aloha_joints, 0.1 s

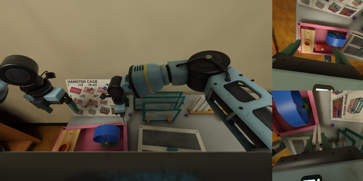R joints 106 -3 -111 87 98 -69 -8, 387 81 968, 0 0 -100, 100 9 0, 24. L joints 106 74 -89 128 96 -94 54, 332 332 1084, 0 -1 -100, 0 -100 1, 110. Torso joints 509. Base. Head 0 45. Camera 106 0 1436, 71 0 -71, 0 -100 0
[1.858, 1.299, -1.561, 2.242, 1.679, -1.643, 0.948, 1.00, 1.858, -0.050, -1.931, 1.515, 1.718, -1.210, -0.142, 0.21, 0.509, 0.000, 0.000, 0.000, 0.001, 0.787]

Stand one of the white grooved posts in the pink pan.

[1.858, 1.298, -1.561, 2.242, 1.679, -1.643, 0.948, 1.00, 1.857, -0.050, -1.931, 1.514, 1.718, -1.211, -0.143, 0.36, 0.509, 0.000, 0.000, 0.000, -0.001, 0.787]
